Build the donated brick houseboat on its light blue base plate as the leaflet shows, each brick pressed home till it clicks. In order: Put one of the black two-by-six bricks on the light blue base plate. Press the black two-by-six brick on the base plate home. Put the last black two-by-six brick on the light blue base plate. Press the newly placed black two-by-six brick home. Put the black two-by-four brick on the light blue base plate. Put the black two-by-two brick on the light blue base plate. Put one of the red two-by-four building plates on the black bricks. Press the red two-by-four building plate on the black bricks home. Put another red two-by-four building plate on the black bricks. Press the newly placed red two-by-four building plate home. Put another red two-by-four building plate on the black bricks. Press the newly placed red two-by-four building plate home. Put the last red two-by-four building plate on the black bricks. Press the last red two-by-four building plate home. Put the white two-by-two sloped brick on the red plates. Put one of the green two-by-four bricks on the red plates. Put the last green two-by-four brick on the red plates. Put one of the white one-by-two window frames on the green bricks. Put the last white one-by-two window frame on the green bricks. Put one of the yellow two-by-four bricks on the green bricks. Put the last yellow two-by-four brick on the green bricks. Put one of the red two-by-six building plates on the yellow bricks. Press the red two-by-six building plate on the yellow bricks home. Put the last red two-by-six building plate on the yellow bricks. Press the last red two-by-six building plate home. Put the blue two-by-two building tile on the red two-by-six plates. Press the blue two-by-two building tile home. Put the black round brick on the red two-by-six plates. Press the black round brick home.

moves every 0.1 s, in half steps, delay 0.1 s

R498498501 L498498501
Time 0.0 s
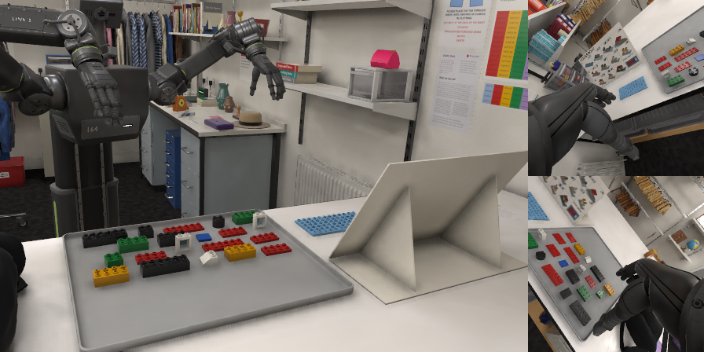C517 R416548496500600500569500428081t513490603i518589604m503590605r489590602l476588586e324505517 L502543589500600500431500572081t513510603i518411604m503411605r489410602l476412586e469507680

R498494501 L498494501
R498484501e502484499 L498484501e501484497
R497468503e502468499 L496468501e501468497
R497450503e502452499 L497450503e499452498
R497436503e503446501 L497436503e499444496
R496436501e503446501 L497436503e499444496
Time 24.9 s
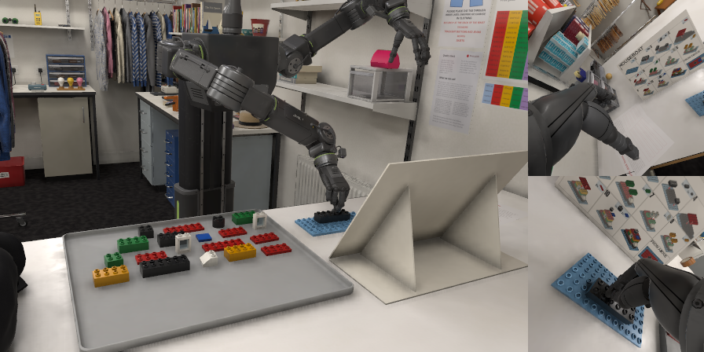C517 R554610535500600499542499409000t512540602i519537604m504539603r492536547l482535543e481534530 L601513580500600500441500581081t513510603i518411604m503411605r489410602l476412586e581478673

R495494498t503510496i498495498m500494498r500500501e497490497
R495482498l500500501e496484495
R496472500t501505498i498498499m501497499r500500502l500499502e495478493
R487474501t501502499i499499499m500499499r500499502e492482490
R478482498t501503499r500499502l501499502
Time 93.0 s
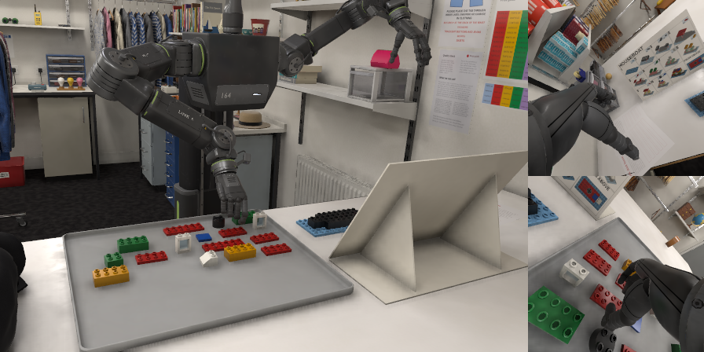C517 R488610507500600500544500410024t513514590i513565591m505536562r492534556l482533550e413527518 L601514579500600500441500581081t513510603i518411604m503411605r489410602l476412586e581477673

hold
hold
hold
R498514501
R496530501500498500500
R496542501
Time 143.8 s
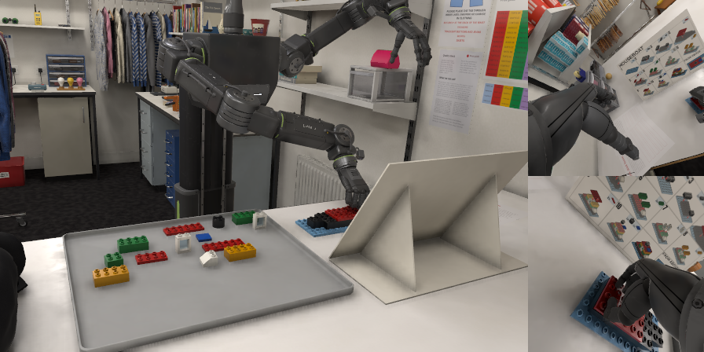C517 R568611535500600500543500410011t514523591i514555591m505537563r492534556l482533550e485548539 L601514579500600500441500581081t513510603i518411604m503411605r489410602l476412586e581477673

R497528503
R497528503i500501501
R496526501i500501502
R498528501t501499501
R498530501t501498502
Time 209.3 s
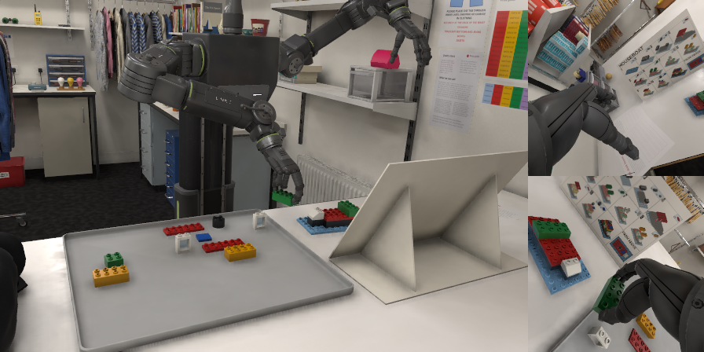C517 R521594517500600500566500425058t513506605i520576605m505576605r492535547l482535543e431528515 L601514579500600500441500581081t513510603i518411604m503411605r489410602l476412586e581478673

R613502549498544501500e668476526
R605506546497542499500e665462540
R588516539497538499500e640470547
R567522530497532499500e612482547
R541526519500522500500e572498537 Le503496497
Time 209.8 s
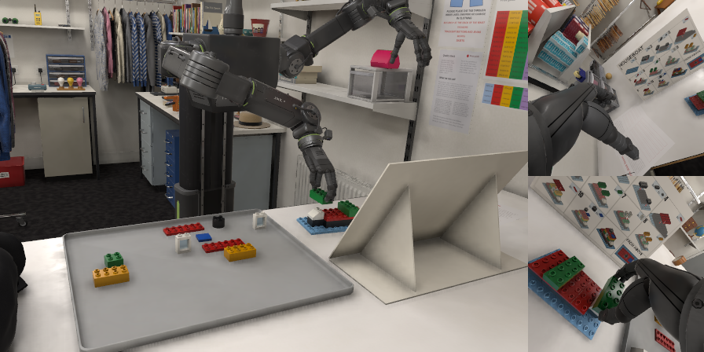C517 R543596527500600500540500408058t513506605i520576605m505576605r492535547l482535543e465525520 L602514579500600500441500581081t513510603i518411604m503411605r489410602l476412586e581478673

R518528508500512500500
R503516503
R496510501499502498500
hold
hold
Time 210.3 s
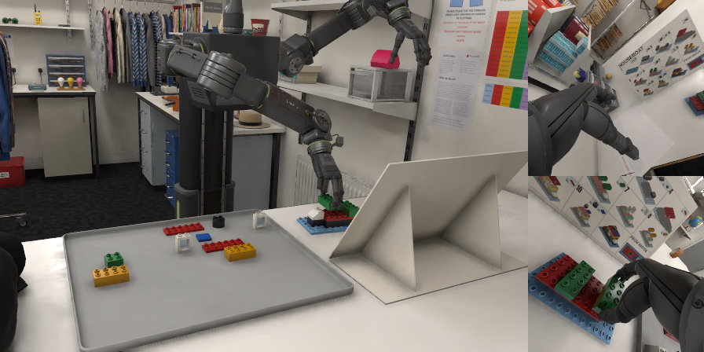C517 R547601528500600500532500405058t513506605i520576605m505576605r492535547l482535543e475525525 L601514579500600500441500581081t513510603i518411604m503411605r489410602l476412586e581478673

hold
hold
hold
R495498498
hold
hold
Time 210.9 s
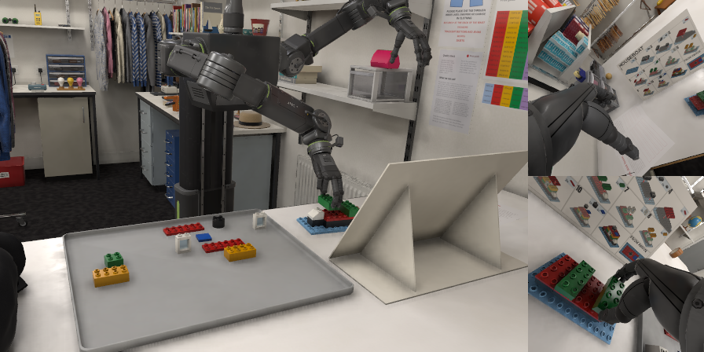C517 R547601528500600500532500405058t513506605i520576605m505576605r492535547l482535543e475525525 L601514579500600500441500581081t513510603i518411604m503411605r489410602l476412586e581478673

R496500501
R496500501
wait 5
R496508501500498500500
R496516501
R496522501t501531494m500485498r499501499
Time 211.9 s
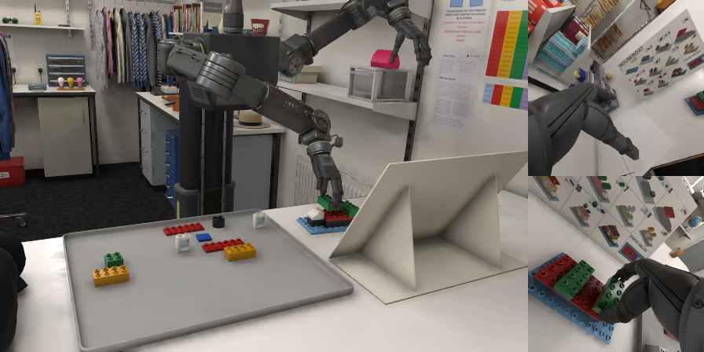C517 R547601528500600500532500405058t513506605i520576605m505576605r492535547l482535543e474526525 L601514579500600500441500581081t513510603i518411604m503411605r489410602l476412586e581478673

R497520499
R495512498
R493506498
hold
R494500500
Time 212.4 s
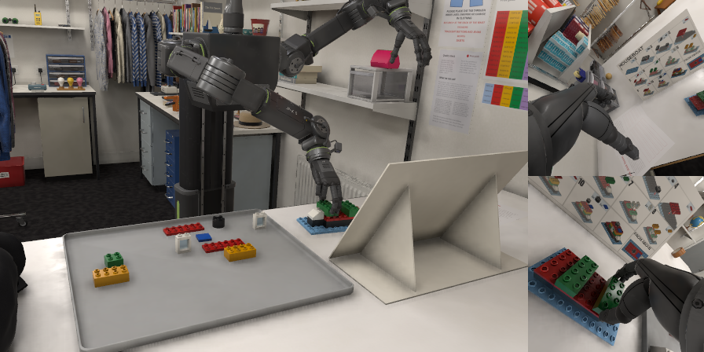C517 R547605528500600500533500406058t512506605i520576605m505576605r491536547l482535543e475528525 L601514579500600500441500581081t513510603i518411604m503411605r489410602l476412586e581478673

R496502500
R496506500
R498510501
R496510501
R496512501
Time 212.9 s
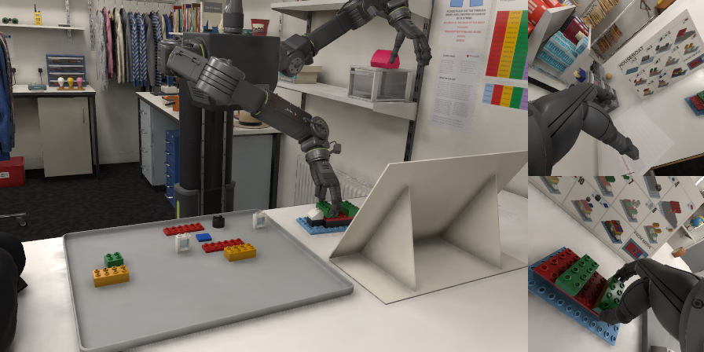C517 R547606528500600500533500406058t512505604i520576605m506576605r491536547l482535543e474528525 L601514579500600500441500581081t513510603i518411604m503411605r489410602l476412586e581478673

R496514501
hold
hold
hold
hold
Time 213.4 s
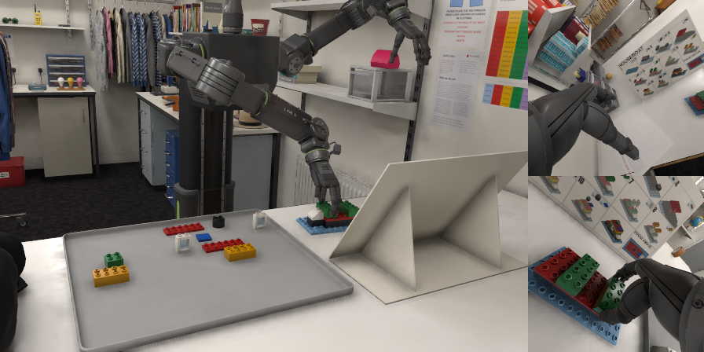C517 R547606528500600499533499406058t512505604i520576605m505576605r491536547l482535543e475529526 L601514579500600500441500581081t513510603i518411604m503411605r489410602l476412586e581478673

Rt503531494
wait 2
Rt504539490i499479498m499481497
R498514501503500501500t504541489i499478498m499480497
R498520501
R496524501
R496524500
R496524500
R496524501
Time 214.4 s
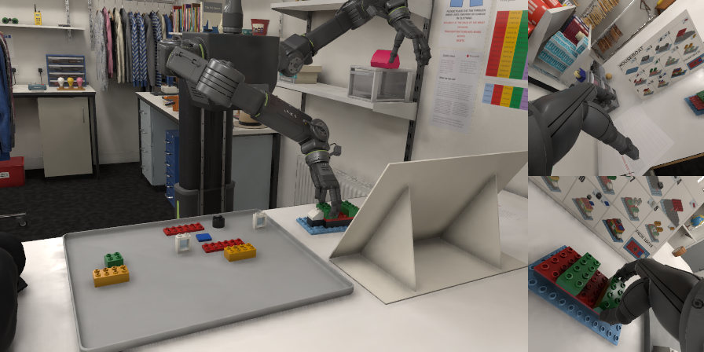C517 R547607528500600500533500406057t512506604i520576605m505576605r491536547l482535543e475530526 L601513579500600500441500581081t513510603i518411604m503411605r489410602l476412586e581478673

R496524501
hold
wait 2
R496512501t504539491i498480499m500481497
R496502501t503529495i499485499m500486498e502494499
R496500501t501510500i500495500m500495500
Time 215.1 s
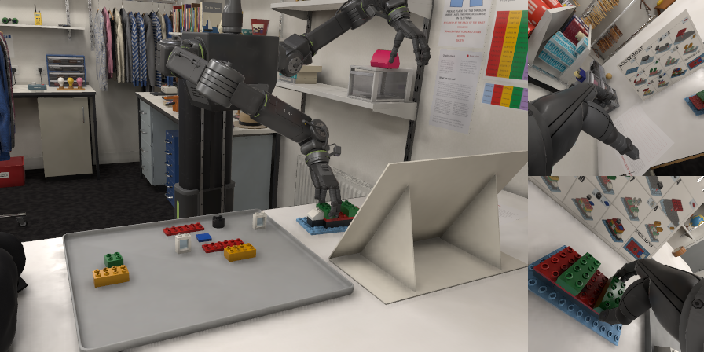C517 R547607528500600499533499406057t512506604i520576605m505576605r491536547l482535543e475530526 L601513579500600500441500581081t513510603i518411604m503411605r489410602l476412586e582478673

Rt500499500i501500500m500501500
Rt500499500i500501500
Rt500499500i500502500m500502500
Rt500499500i500502500m500502500
Rt500495499i500505500m500505500r500499501l500500501
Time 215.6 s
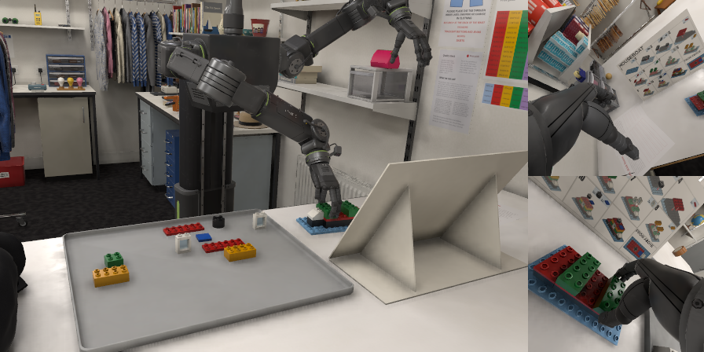C517 R547607528500600500533500406062t512503604i520578605m505578605r491536547l482535543e475529526 L601514579500600500441500581081t513510603i518411604m503411605r489410602l476412586e581478673

R498498501t501492499i500508500m500508500l500499503
Rt501494500i500505500m500506500r500498505
Rt501498501i500500501m500501500r500499504l501499504
Rt500501501i500497500m500497500l501499503
Ri500496500m500496500r500500502l500500502
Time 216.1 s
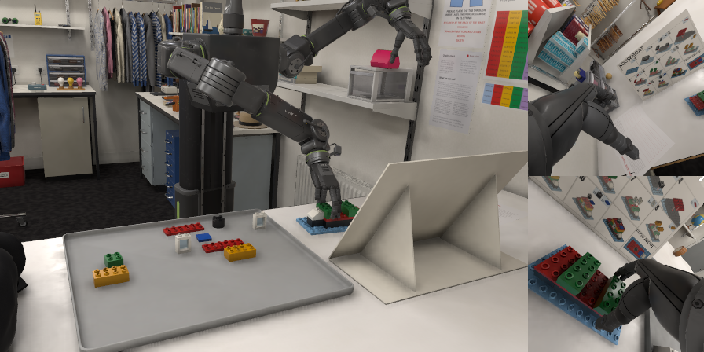C517 R547607528500600500533500406076t513496604i520584605m505585605r491534551l482534547e475529526 L601514579500600500441500581081t513510603i518411604m503411605r489410602l476412586e581478673

Rl500500501
Rt500501500r500500502l500500501
hold
Rr500500502l501500501
R496498500
R496484501
R496470501r500500501
R498462501
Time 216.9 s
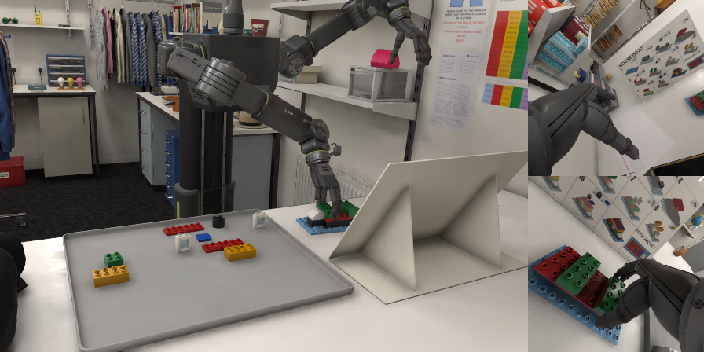C517 R547607528500600500533500406071t512498604i520581605m505581605r491534555l482533550e475529525 L601514579500600500441500581081t513510603i518411604m503411605r489410602l476412586e581478673

R496464500
R496474500
hold
hold
R498498501
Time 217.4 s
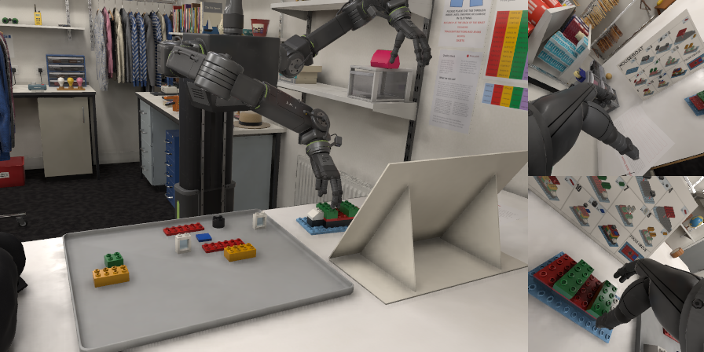C517 R546600528500600500533500406071t512498604i520581605m505581605r491534555l482533550e473525524 L601514579500600500441500581081t513510603i518411604m503411605r489410602l476412586e581478673

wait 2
Rt500499500i499502500m500495500
Rt500497500i496504500m499478494
Rt500494499i494506499m499460476
Rt500493499i494506499m500463462
hold
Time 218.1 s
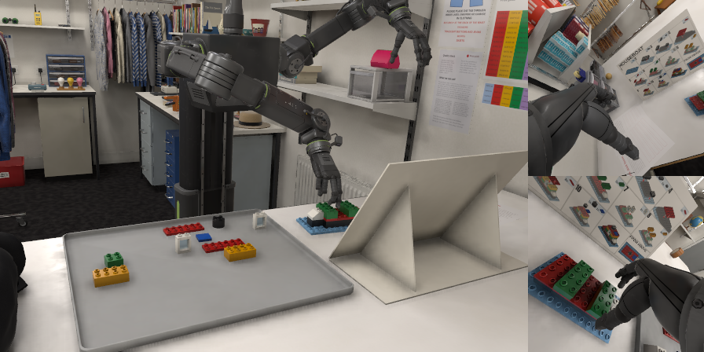C517 R547600528500600500533500406064t512494604i517585605m505557597r491534555l482533550e474525524 L601514579500600500441500581081t513510603i518411604m503411605r489410602l476412586e581478673

Rm500496483
Rm501499493
Rm501500496
R496498501500498500500t501503501i500492502
R491488499499488498500t501508501i500487501e489484494
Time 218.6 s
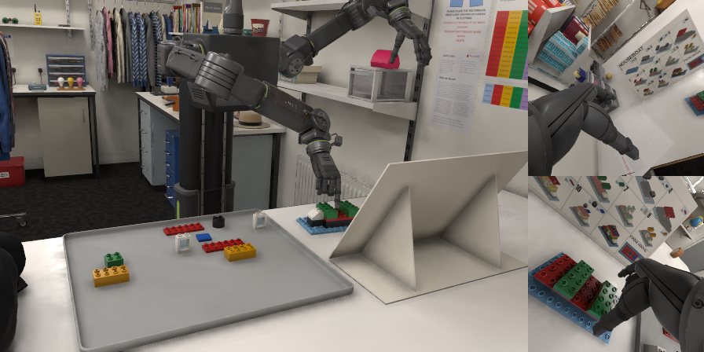C517 R547600528500600500533500406061t512489603i513589604m505537563r491534555l482533550e474525524 L601514579500600500441500581081t513510603i518411604m503411605r489410602l476412586e581478673

R484478498499476498500t500511501i500485501e480464486
R474474493500464500500t500512500i500488500e462460478
R462480491500458500500t500512500i500495500e445464474
R455484489500456500500t500511500i500495500
R451490489500454500500t500506500i500496500
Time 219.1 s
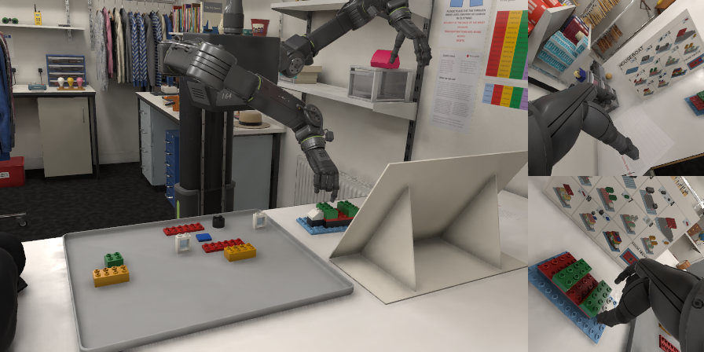C517 R543597527500600500549500413037t513504604i513571605m505537563r491534555l482533550e468520521 L601514579500600500441500581081t513510603i518411604m503411605r489410602l476412586e581478673

R451492491500454500500t500504500
R453494490500454500500i500496500
R453496490502454499500t501511499i501488499m500500498r500500498l500500499
R451500489502454499500t500501500i500498500m500499500r501500500l500499501e433482487
R451500489500454500500i499504500e436482490
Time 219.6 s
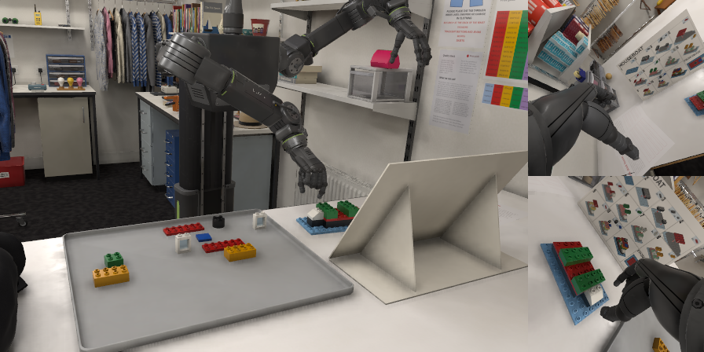C517 R534595525500600500575500434024t513513604i513563605m505537562r491534555l482533549e453516516 L601514579500600500441500581081t513510603i518411604m503411605r489410602l476412586e581478673

R451502491500454500500m500500501r500500501e437490492
R453500490500454500500e433498493
R453502490503454501500i500501500e434502495
R451502489501454502500e442500499
R451502489501456502500e449492500
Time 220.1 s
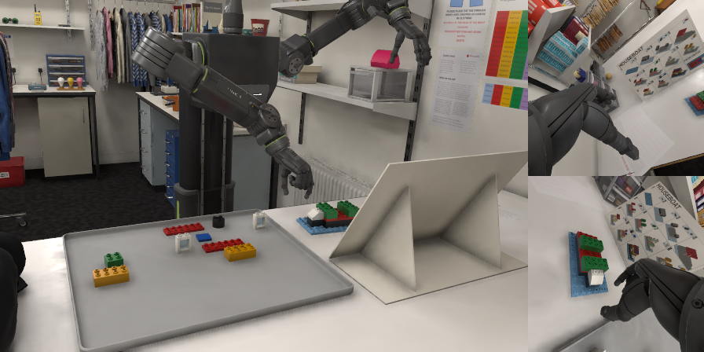C517 R524596522500600500593500464027t513512604i512567605m505537563r492534555l482532550e439514514 L601514579500600500441500581081t513510603i518411604m503411605r489410602l476412586e581478673

R451502491500454500500e458484503
R453502490502454499500e472472504
R453504490502454499500e481468505
R455504489500454500500e482476505
R457506489497456499500e471508502
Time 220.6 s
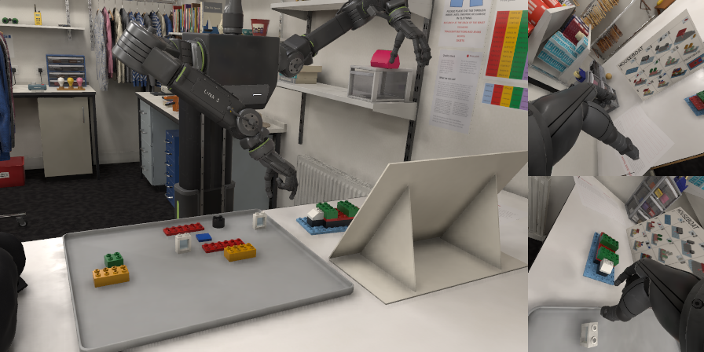C517 R514597520500600500600500497027t513512604i512567605m505537563r492534555l482532550e429511515 L601514579500600500441500581081t513510603i518411604m503411605r489410602l476412586e581478673

R456510491498454501500e449544502
R457514493500454500500e443568502
R457518493502452499500e452568503
R466522494501458497500
R477524496501464497500
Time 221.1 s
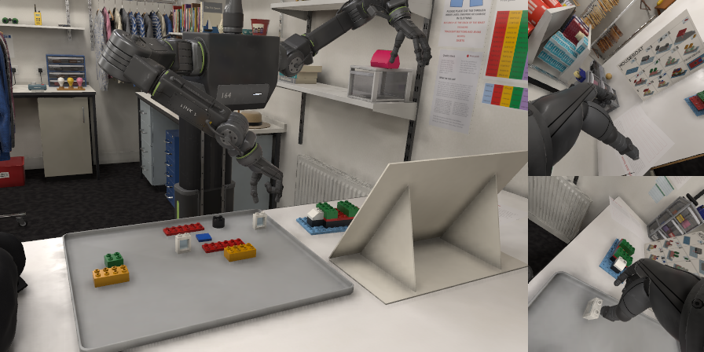C517 R505599517500600500596500529027t513512604i512567605m505537563r492534555l482532550e420518516 L601513579500600500441500581081t513510603i518411604m503411605r489410602l476412586e582477673

R489516500500476500500
hold
hold
hold
hold
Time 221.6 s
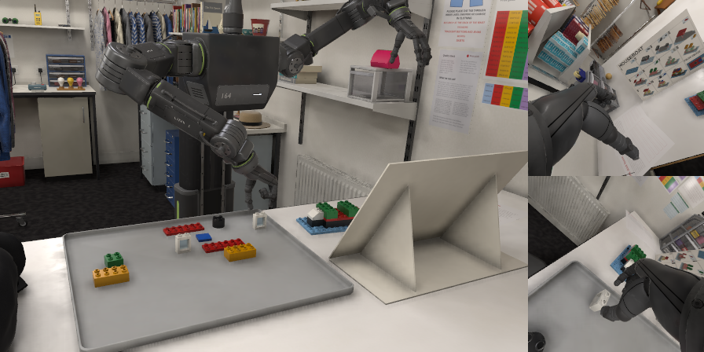C517 R503602516500600500589500545027t513512604i512567605m505537563r492534555l482532550e419523516 L601514579500600500441500581081t513510603i518411604m503411605r489410602l476412586e581478673

hold
hold
R499500503
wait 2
R498508501
R497518499
R497526499
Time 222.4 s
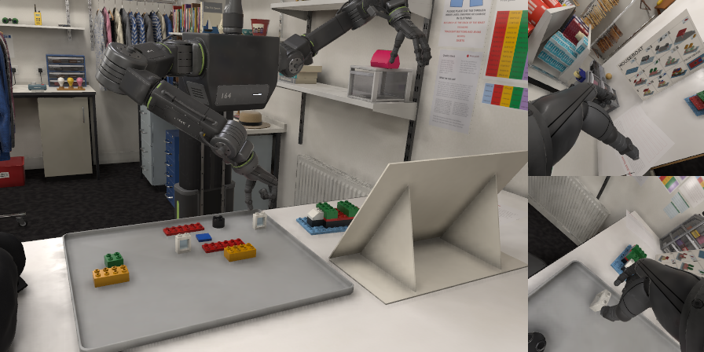C517 R503603517500600500589500545027t513512604i512567605m505537563r492534555l482532550e419523516 L601514579500600500441500581081t513510603i518411604m503411605r489410602l476412586e581478673

R498526501
R499522503
R499516503
hold
R498504501
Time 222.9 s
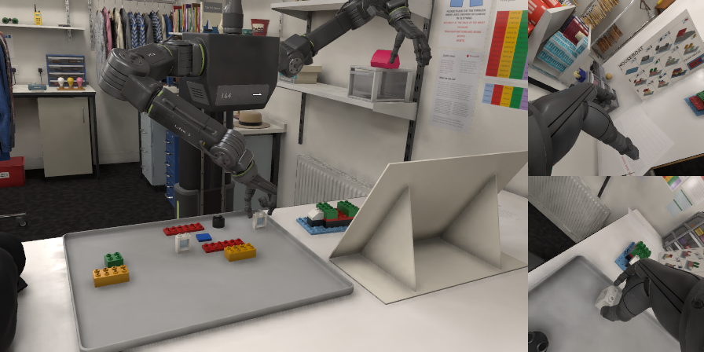C517 R503608516500600500589500545027t513512604i512567605m505537563r492534555l482532550e420526516 L601514579500600500441500581081t513510603i518411604m503411605r489410602l476412586e581478673

hold
Rt500503500i500497500
Rt500505500i500495500
Rt500505500i500495500
Rt500504500i500495500
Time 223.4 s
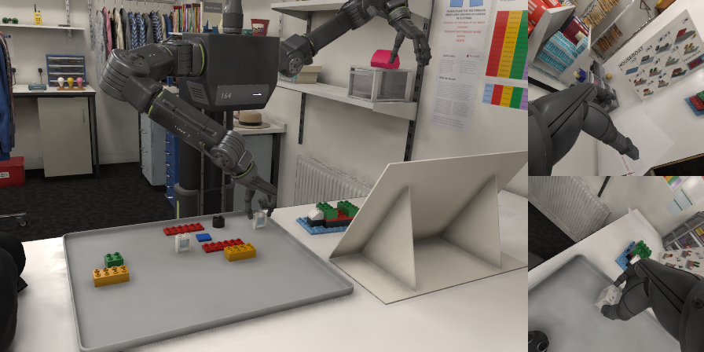C517 R503609516500600500589500545022t513515604i513563605m505537563r492534555l482532550e420527516 L601514579500600500441500581081t513510603i518411604m503411605r489410602l476412586e581478673

R499498503t500504500i500495500
Rt500504500i500495500
Rt499500500i500499500
Rt501511497i502489497m500500499r500500499l500501499
Rt502522494i503478493m500500497r500500497l501500498
Rt503529490i504472489l501500498
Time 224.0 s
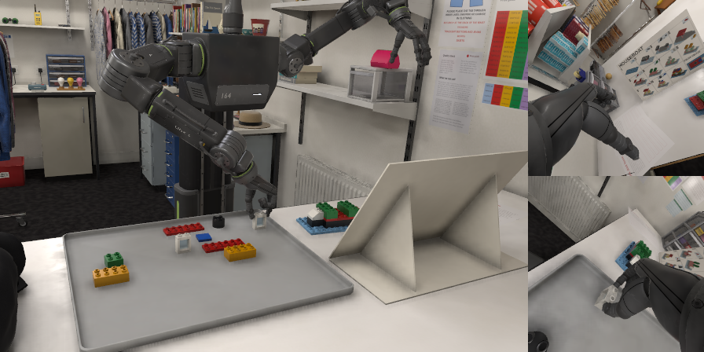C517 R503608516500600500589500545017t513518604i513559605m506537562r492534555l482533550e420527516 L601514579500600500441500581081t513510603i518411604m503411605r489410602l476412586e581478673

Rm500500497l501500498
Rt503529489i504472488m500500497r500500498l501500498
Rr500500498
Rm500500497r500500498l500500498
hold
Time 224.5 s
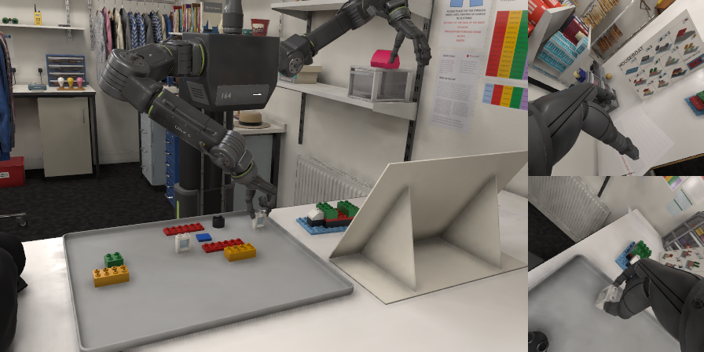C517 R503608516500600500589500545015t512520604i514558605m506537558r492534552l483533547e420527516 L601514579500600500441500581081t513510603i518411604m503411605r489410602l476412586e581478673

Rt505529489m500500497r500500498l500500498
R498496501
R498484501
R501466502m500501498r500501498l500501499
R508440503500502500500e499466498
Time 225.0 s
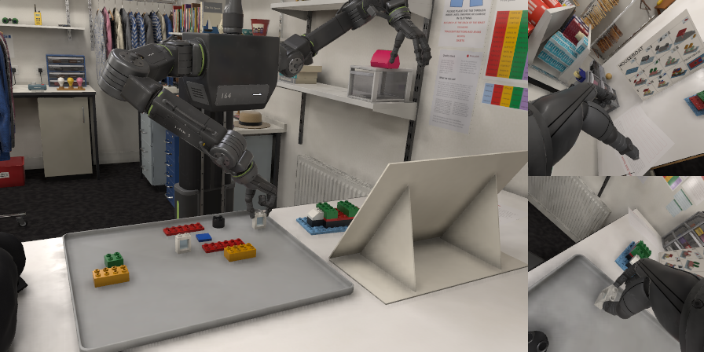C517 R503608516500600500589500545015t514520604i513558605m506537554r492533549l482533545e420527516 L601514579500600500441500581081t513510603i518411604m503411605r489410602l476412586e581478673

R522420507e505454496
R553418510500506500500e536450493
R587428516500506500500
R617448520500508500500i504472489r499501499l500501499
R633468522500508500500
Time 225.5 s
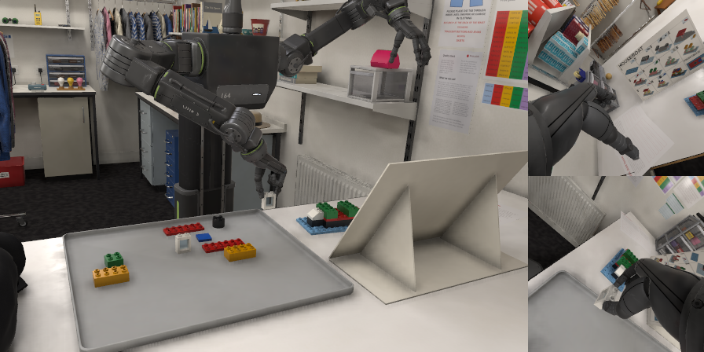C517 R510594517500600500591500542015t514520604i513558605m506538552r492534548l482534544e424518515 L601513579500600500441500581081t513510603i518411604m503411605r489410602l476412586e581478673

R638482525500508500500e629488502
R638488525499508498500
R633490524499508498500
R624496523499508498500
R606508520499508498500
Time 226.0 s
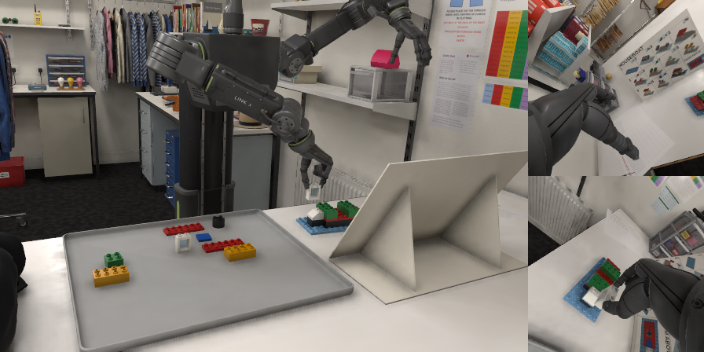C517 R539589522499600501593500537015t514520604i513558605m506538552r491535547l482535543e450516516 L601514579500600500441500581081t513510603i518411604m503411605r489410602l476412586e581478673

R585520515
R552528508497504497500e557524521
R525530503
R505522502
hold
